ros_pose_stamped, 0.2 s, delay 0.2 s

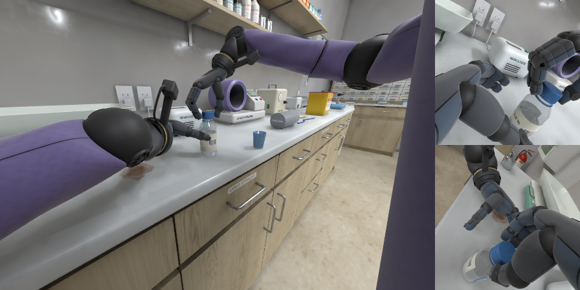R 544 -311 119, -2 1 -100, 30 95 0, 39, tips 17 13 105, 26 68 106, 7 68 106. L 542 -259 74, 3 -94 -34, -100 -3 0, 83, tips 17 11 104, 26 -92 107, 7 -92 107. Camera 238 -65 170, 69 -64 -34, -68 -74 0
right_pose: {position: {x: 0.5439, y: -0.3107, z: 0.1188}, orientation: {x: -0.151, y: -0.988, z: -0.003, w: 0.009}}
right_gripper: {position: 0.0391}
right_thumb: {thumb_x: 0.0169, thumb_y: 0.0128, thumb_z: 0.1052}
right_index: {index_x: 0.0263, index_y: 0.0676, index_z: 0.1063}
right_middle: {middle_x: 0.0072, middle_y: 0.0676, middle_z: 0.1063}
left_pose: {position: {x: 0.5424, y: -0.2594, z: 0.0737}, orientation: {x: 0.588, y: -0.572, z: 0.412, w: 0.397}}
left_gripper: {position: 0.0826}
left_thumb: {thumb_x: 0.0168, thumb_y: 0.0108, thumb_z: 0.1042}
left_index: {index_x: 0.0263, index_y: -0.0918, index_z: 0.1066}
left_middle: {middle_x: 0.0072, middle_y: -0.0918, middle_z: 0.1066}

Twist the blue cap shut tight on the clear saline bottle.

right_pose: {position: {x: 0.5437, y: -0.3107, z: 0.1197}, orientation: {x: -0.046, y: -0.999, z: -0.002, w: 0.006}}
right_gripper: {position: 0.0389}
right_thumb: {thumb_x: 0.0168, thumb_y: 0.0122, thumb_z: 0.1052}
right_index: {index_x: 0.0263, index_y: 0.0669, index_z: 0.1062}
right_middle: {middle_x: 0.0072, middle_y: 0.0674, middle_z: 0.1063}
left_pose: {position: {x: 0.5426, y: -0.3059, z: 0.0658}, orientation: {x: 0.588, y: -0.573, z: 0.411, w: 0.397}}
